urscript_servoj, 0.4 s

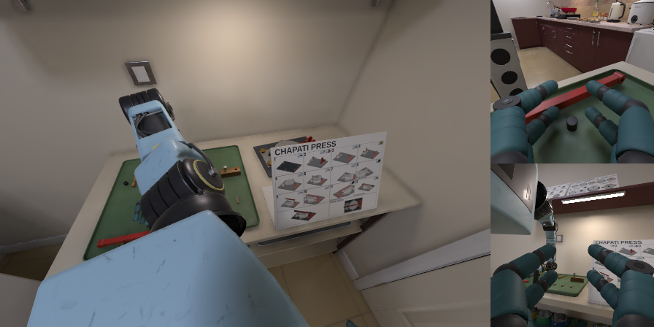R joints 54 53 -120 107 27 73 96, 244 -40 970, -7 86 50, 100 5 5, 36, tips 19 -26 131, 19 26 131, -19 26 131, -19 -27 131. L joints 35 101 -121 88 -52 88 83, -102 450 874, -71 -68 -21, -69 72 0, 32, tips 19 24 131, 19 -24 131, -19 -24 131, -19 25 131. Torso joints 711. Base. Head 63 46. Camera 88 74 1412, 32 62 -72, 89 -45 0
servoj([0.9390, 0.9186, -2.0926, 1.8740, 0.4743, 1.2733, 1.6779]) # right
rq_move(172) # right
set_thumb([0.019, -0.026, 0.131]) # right
set_index([0.019, 0.026, 0.131]) # right
set_middle([-0.019, 0.026, 0.131]) # right
set_ring([-0.019, -0.027, 0.131]) # right
servoj([0.6052, 1.7623, -2.1157, 1.5347, -0.8996, 1.5294, 1.4571]) # left
rq_move(181) # left
set_thumb([0.019, 0.024, 0.131]) # left
set_index([0.019, -0.024, 0.131]) # left
set_middle([-0.019, -0.024, 0.131]) # left
set_ring([-0.019, 0.025, 0.131]) # left
set_torso([0.711])
set_base([0.000, 0.000, 0.0000])
set_head([1.1008, 0.7984])

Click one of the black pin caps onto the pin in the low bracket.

servoj([0.9385, 0.9176, -2.0923, 1.8725, 0.4743, 1.2749, 1.6779]) # right
rq_move(171) # right
servoj([0.5925, 1.6779, -2.1501, 1.4681, -0.8505, 1.4830, 1.4333]) # left
rq_move(182) # left
set_index([0.019, -0.025, 0.131]) # left
set_middle([-0.019, -0.024, 0.132]) # left
